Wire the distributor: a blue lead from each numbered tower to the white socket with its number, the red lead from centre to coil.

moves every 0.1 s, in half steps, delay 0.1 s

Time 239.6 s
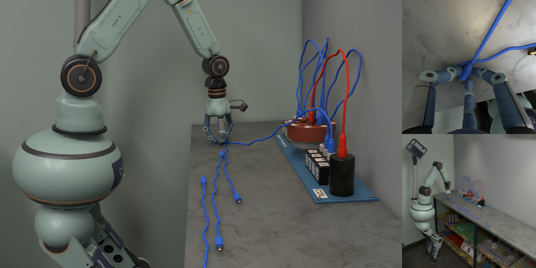C515 R510604625501600501423501437017t500476646i510506647m488507647e466467610

Ri499499499m505498500
Rm505497500
Rm505497500
Rt500504499i492494495m508495495
Rt500518492i475485482m523486481
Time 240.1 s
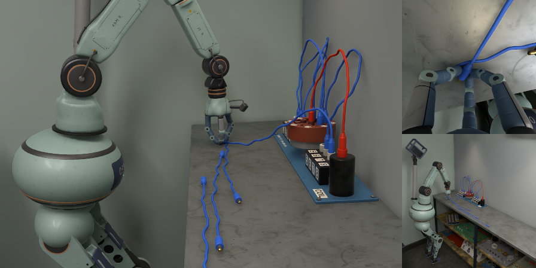C515 R510604624501600501423501437012t500476646i509505647m493504648e466467610

Rt500530483i464479465m534480464
Rt500534479i462479459m536479458
Rt500533480i463480460m536480459
Ri464480461m536480460
hold
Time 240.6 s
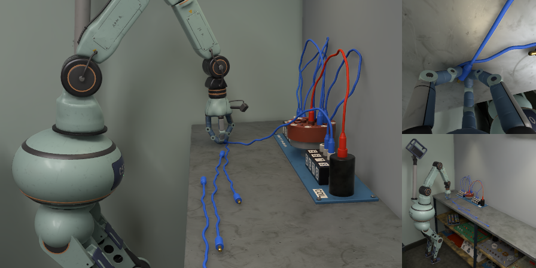C515 R510604625501600501423501437006t500478644i505502645m495502645e466467610

Rt500532481
hold
R496500495
R498492497
R504482499
R515474503500502500500
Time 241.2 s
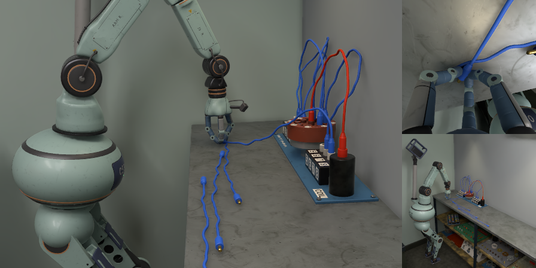C515 R510603624500600500423500437006t500478644i505503645m495502645e465466609

R532478508500508500500
R546486510500512500500
R549498510498512501500
R540506509500510500500
R528516506500506500500
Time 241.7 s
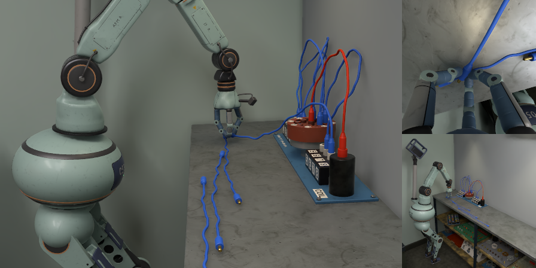C515 R520599626500600500418499443006t500478644i505503645m495502645e468469610

R515524503
R506522501500502500500
R501516502
hold
hold
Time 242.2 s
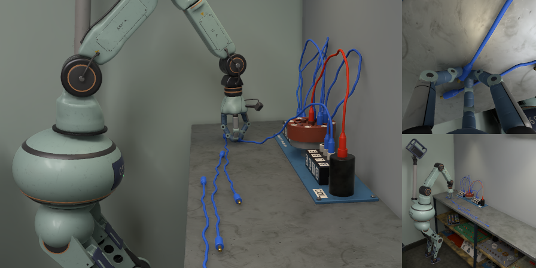C515 R523604627500600500416499445006t500478644i505503645m495502645e472473611

hold
Rt500525487i470483473m529483472
Rt500509497i488493493m512493493
Rt500499500i501500500m499500500
R500502500t500497500i502501500m498501500
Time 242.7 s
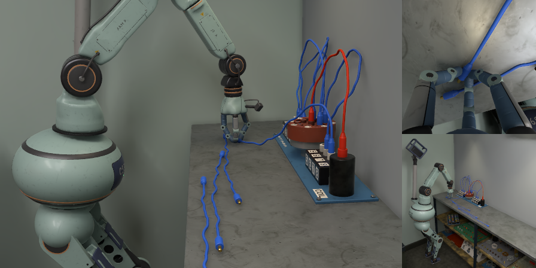C515 R523604627500600500416500445008t500476645i506503646m494503646e471473611

Rt500496499i504502499m496502499
Rt500492500i513508500m486508500
Rt500491501i513508501
Rt500496502i511506501m489507501
Rt500502501i506503501
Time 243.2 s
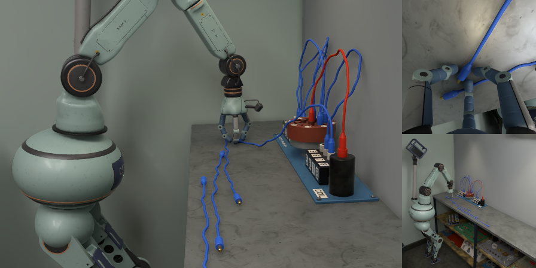C515 R523604627500600500416500445035t500467646i519511646m481511646e472473611

Rt500507501
Rt500507500
R500494500m499500500
R500486500
R500478497503500500500
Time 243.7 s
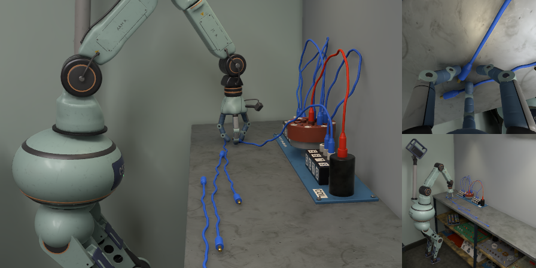C515 R523603627500600500416500445034t500474646i521512646m479512646e471472611

R503472495504500502500
R510472484509500505500
R516478478513500510500
R516486478513500510500
R513492485511500507500
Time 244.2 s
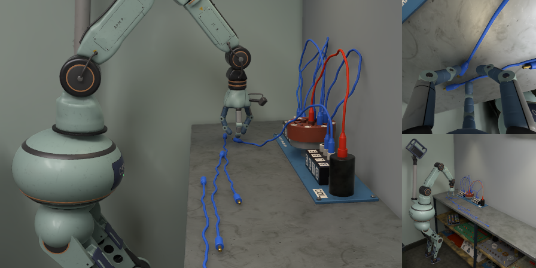C515 R525597623494599509416500446034t500475646i521512646m479512646e470471606

hold
hold
R500502500501500502500
hold
hold
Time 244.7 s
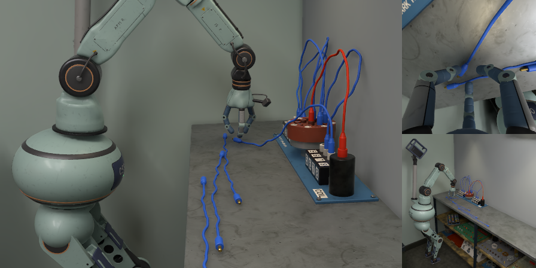C515 R526596622492599512416500446034t500475646i521512646m479512646e471471605

hold
R502506499t500504500i496498500m504498500
R504514499
R506524501t500502500i499500500m501500500
R506528501t500508497i489494495m510494495
R503526500499498498500t500501500i499499500m501499500
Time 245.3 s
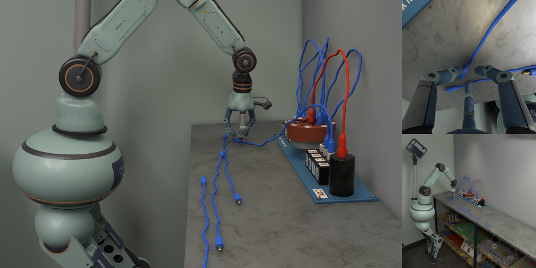C515 R527600622492599512416500446027t500478646i518511646m482511646e474474605

R500522500t500507497i490494495m510494495
R498516501500500500500t500497501i503502502m496502502
R500510500t500498502i504503502
R500504500t500496502m494504503
Ri505503502m497502502
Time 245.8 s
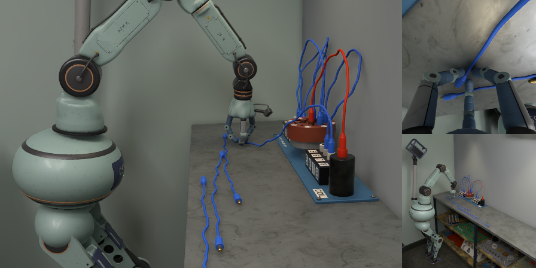C515 R527604622492599511416500445020t500481646i513508645m484509646e476476605

Rt500498501i505503503
Ri506503503
Rt500504501i500500503m505497500
R500504500i499499502
Rt500505500i498499502m505497500
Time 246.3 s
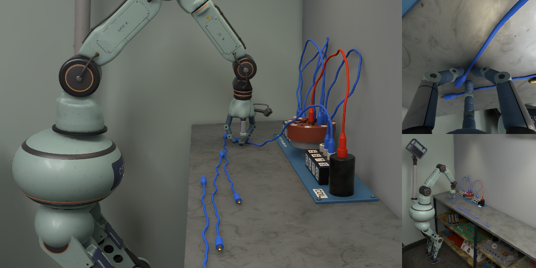C515 R527604622493599511416500445019t500481647i514508646m484510647e476476605

Rt500506500i497498501m505497500
Rt500501500i497498501m501499500
Ri497498500m500499499
Ri496497500
Ri496497500
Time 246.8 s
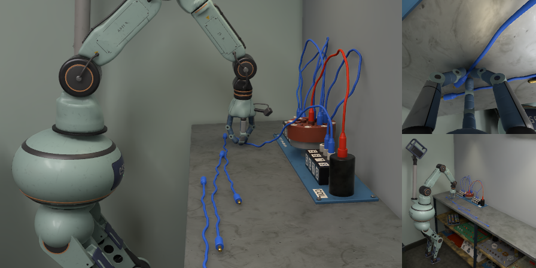C515 R527604622493599511416500445012t500484647i509506646m487508647e476476605

hold
Ri496497500
Ri496497500
Ri496497500
Rt500503499i499499499m501499499
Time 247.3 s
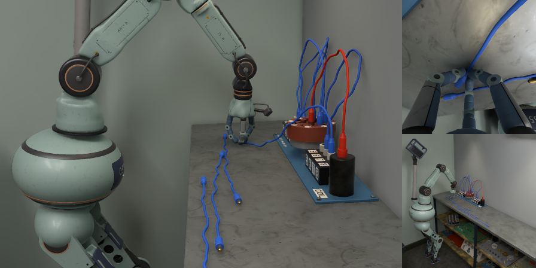C515 R527604622493599511416500445009t500484647i505503647m487508647e476476605

Rt500516492i483490487m518489489
Rt500528483i470482471m532481475
Rt500535474i462477456m536479464
Rt500534475m531481468
hold
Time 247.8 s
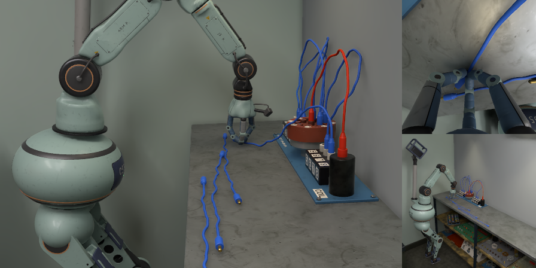C515 R527604622493599511416500445000t500487646i504503646m495504642e476476605

hold
R500496500
R500486500
R502470499500498497500t500531478i464478461m529482472
R502458493501496494500t500526483i469481470m523485479
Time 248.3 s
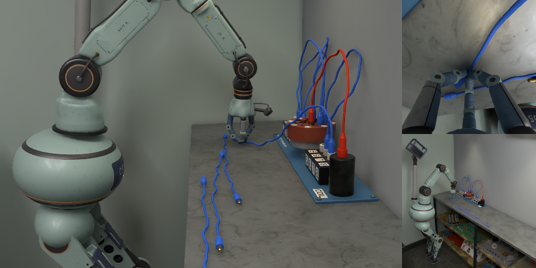C515 R527602622493599511417500445000t500487646i504503646m495504642e474474605

R509442483499490486500t500521488i475485478m518489486
R518434471496484472500t500517491i480488484m512492491
R525430458493478462500
R529436449491472456500t500517491
R534440446486470450500
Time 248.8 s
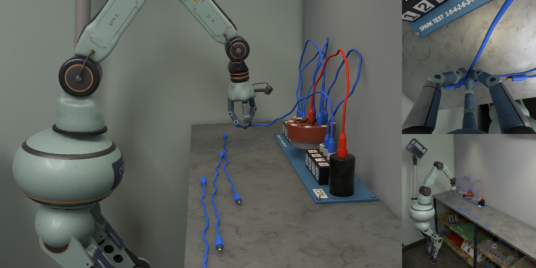C515 R532586614515599508428517433001t500486646i504503646m494504643e460462601

R536442442482472448500
R534448443480474452500
R533454444480476455500t500519490i478486482m515490489
R533460449478478456500t500522487i474484477m519488485
R532464447477480457500t500519490i478486482m515490489
